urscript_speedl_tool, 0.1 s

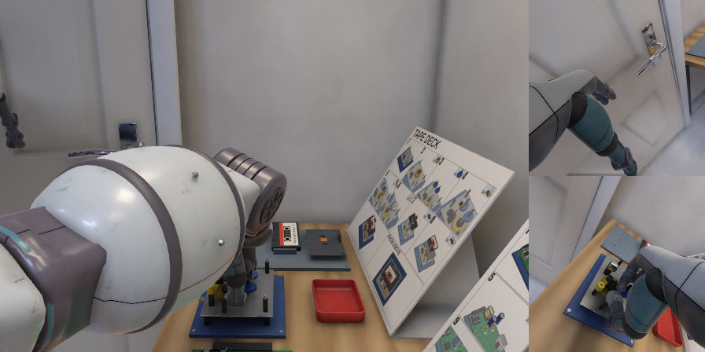R -45 366 620, 0 100 5, 3 -5 100, 9, tips 24 37 134, 26 78 135, 9 54 91. L -550 161 826, 0 100 0, -31 0 -95, 119, tips 21 13 152, 30 -130 154, 6 -130 154. Camera 1215, 0 26 96, 100 1 0

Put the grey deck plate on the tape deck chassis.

speedl(in_tool([0.000, 0.003, -0.063, 0.00, 0.00, 0.00]), a=5) # right
rq_move(237) # right
set_thumb([0.000, 0.000, 0.000]) # right
set_index([0.000, 0.000, 0.000]) # right
set_middle([0.000, 0.000, 0.000]) # right
speedl(in_tool([0.000, 0.000, 0.000, 0.00, 0.00, 0.00]), a=5) # left
rq_move(0) # left
set_thumb([0.000, 0.000, 0.000]) # left
set_index([0.000, 0.000, 0.000]) # left
set_middle([0.000, 0.000, 0.000]) # left
